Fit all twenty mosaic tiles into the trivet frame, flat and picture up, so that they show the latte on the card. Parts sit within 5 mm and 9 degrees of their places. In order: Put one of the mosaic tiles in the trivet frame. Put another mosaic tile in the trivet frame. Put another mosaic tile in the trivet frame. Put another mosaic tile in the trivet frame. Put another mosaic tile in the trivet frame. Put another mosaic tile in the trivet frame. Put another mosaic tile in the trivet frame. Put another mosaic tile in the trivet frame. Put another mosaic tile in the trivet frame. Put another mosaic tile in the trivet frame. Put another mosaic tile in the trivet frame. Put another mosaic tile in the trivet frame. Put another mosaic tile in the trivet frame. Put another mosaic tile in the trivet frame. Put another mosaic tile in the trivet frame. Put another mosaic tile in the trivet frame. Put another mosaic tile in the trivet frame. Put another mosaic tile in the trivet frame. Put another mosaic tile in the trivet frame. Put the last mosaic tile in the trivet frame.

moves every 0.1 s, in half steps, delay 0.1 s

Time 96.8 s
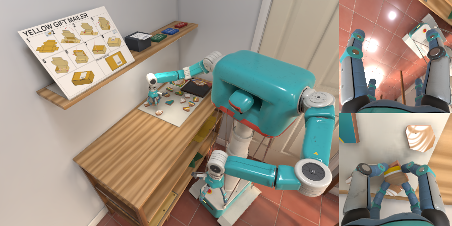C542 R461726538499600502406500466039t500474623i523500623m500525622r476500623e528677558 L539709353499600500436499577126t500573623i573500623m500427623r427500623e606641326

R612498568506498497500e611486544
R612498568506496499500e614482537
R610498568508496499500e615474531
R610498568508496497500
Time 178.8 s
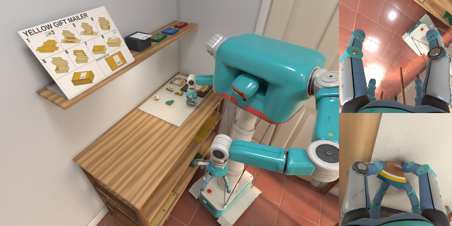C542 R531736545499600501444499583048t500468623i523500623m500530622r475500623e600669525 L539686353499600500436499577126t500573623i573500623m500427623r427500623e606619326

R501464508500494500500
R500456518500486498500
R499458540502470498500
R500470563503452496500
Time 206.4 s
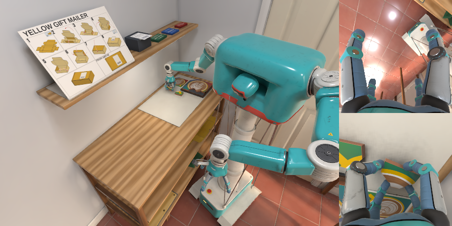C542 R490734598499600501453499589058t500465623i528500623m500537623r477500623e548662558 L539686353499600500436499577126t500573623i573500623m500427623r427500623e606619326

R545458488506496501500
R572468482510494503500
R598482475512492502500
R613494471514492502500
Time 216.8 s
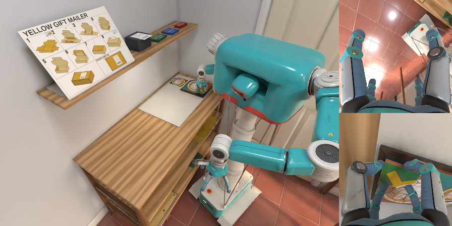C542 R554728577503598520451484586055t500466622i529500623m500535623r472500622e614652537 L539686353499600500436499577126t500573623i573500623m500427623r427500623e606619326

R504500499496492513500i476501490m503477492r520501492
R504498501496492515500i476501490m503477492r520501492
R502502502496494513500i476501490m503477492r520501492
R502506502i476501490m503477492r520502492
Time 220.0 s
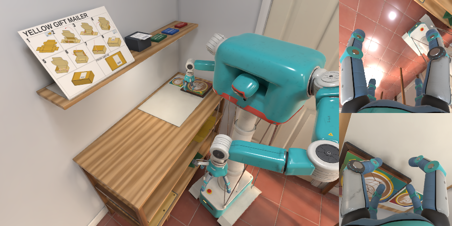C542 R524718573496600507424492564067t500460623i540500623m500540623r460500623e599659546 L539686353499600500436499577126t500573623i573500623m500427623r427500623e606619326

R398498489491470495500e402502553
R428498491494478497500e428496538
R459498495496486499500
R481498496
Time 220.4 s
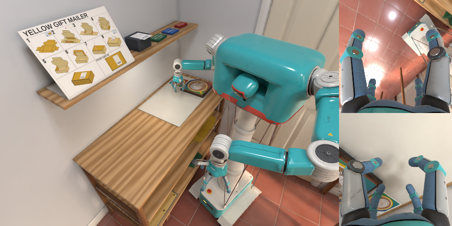C542 R505718571499600501412498548067t500460623i540500623m500540623r460500623e578661558 L539686353499600500436499577126t500573623i573500623m500427623r427500623e606619326

R496498499
R500498500500500500500
R502498502
hold
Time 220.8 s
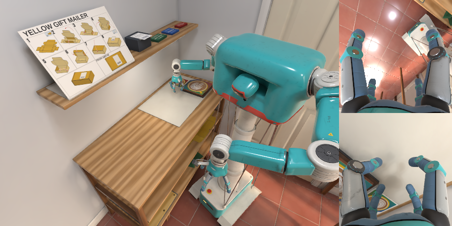C542 R504718570499600500411499546067t500460623i540500623m500540623r460500623e576661559 L539686353499600500436499577126t500573623i573500623m500427623r427500623e606619326

hold
hold
hold
hold
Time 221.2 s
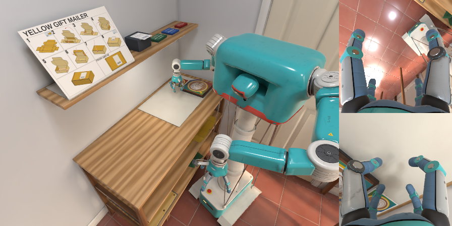C542 R504718570499600500411499547067t500460623i540500623m500540623r460500623e576661559 L539686353499600500436499577126t500573623i573500623m500427623r427500623e606619326

hold
hold
hold
hold
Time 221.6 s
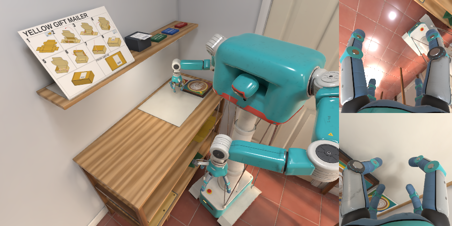C542 R504718570499600500412499547067t500460623i540500623m500540623r460500623e576661559 L539686353499600500436499577126t500573623i573500623m500427623r427500623e606619326

hold
hold
hold
hold
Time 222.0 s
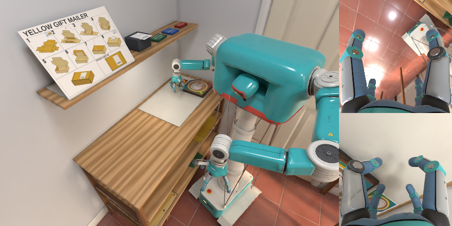C542 R504718570499600500412499547067t500460623i540500623m500540623r460500623e576661559 L539686353499600500436499577126t500573623i573500623m500427623r427500623e606619326

done
